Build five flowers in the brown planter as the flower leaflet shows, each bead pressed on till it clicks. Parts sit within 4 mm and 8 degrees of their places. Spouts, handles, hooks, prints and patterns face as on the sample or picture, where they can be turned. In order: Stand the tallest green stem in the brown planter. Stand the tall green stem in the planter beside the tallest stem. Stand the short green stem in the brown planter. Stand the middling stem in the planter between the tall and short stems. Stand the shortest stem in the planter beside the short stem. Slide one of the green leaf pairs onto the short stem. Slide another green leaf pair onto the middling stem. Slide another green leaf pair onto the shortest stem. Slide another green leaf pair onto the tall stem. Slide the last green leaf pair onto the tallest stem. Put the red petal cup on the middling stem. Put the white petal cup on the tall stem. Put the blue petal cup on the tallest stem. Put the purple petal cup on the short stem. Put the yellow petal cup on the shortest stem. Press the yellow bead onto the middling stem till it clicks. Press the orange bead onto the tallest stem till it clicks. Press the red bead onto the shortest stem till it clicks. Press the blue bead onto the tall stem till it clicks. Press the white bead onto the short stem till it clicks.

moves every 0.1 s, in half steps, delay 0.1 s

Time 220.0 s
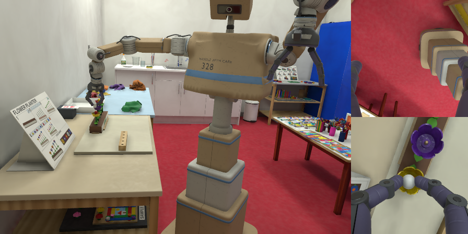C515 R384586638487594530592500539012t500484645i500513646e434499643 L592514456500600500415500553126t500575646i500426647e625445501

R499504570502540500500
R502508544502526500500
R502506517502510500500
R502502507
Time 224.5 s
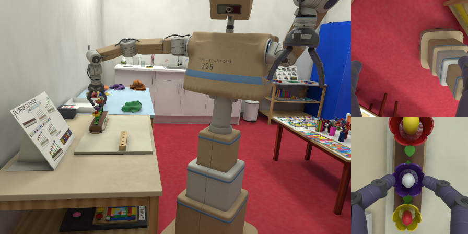C515 R384589651495594533599500513051t500465646i500533647e433501643 L592514456500600500415500553126t500575646i500426647e625445501

R538474462492500498500
R556478442488500497500i500502500
R570482425486500499500
R578488418484500498500
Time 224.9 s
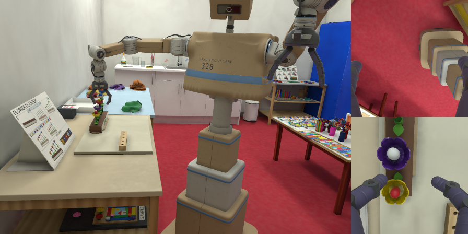C515 R395585638496596526599501513059t500462646i500538647e436498651 L592514456500600500415500553126t500575646i500426647e625445501

R581494415483500496500
R581494415483500496500
R581494413483500496500e498488491 Le496502499
R581494413483500496500
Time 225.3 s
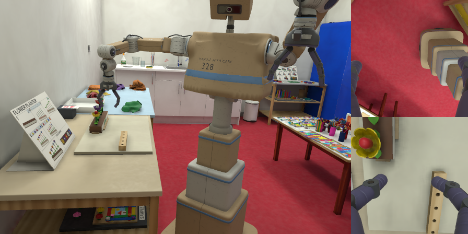C515 R412584619497599514599501514059t500462646i500538647e436496653 L592514456500600500415500553126t500575646i500426647e625445501

R580494417485500494500
R578496420485500494500
R567496430484502496500
R550496449488502497500
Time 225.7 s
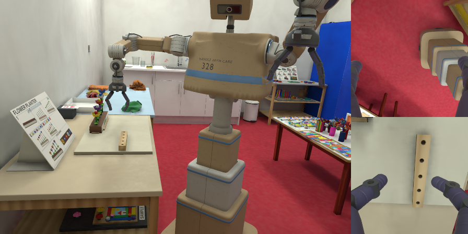C515 R426583604498600505599501514059t500462646i500538647e435495649 L592514456500600500415500553126t500575646i500426647e625445501

R532496469493500496500
R516496485
hold
R504498501
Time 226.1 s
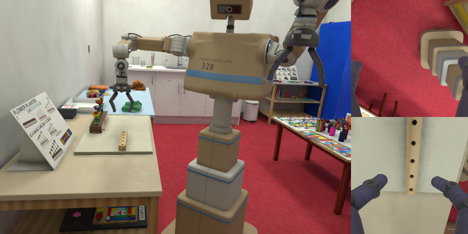C515 R432583597500600501599500513059t500462646i500538647e434495646 L592514456500600500415500553126t500575646i500426647e625445501

hold
hold
hold
hold
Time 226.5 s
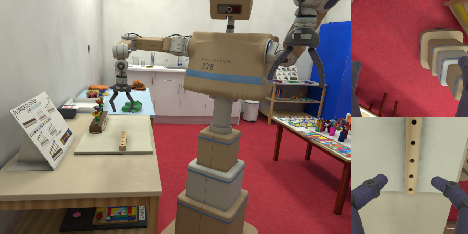C515 R432583597500600500599500513059t500462646i500538647e434495646 L592514456500600500415500553126t500575646i500426647e625445501

hold
hold
hold
hold
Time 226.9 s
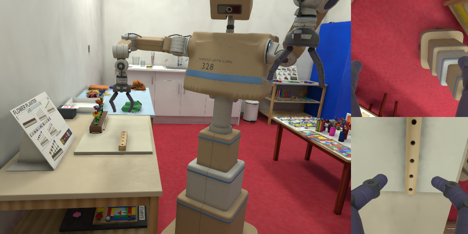C515 R432583597500600500599500513059t500462646i500538647e434495646 L592514456500600500415500553126t500575646i500426647e625445501

done
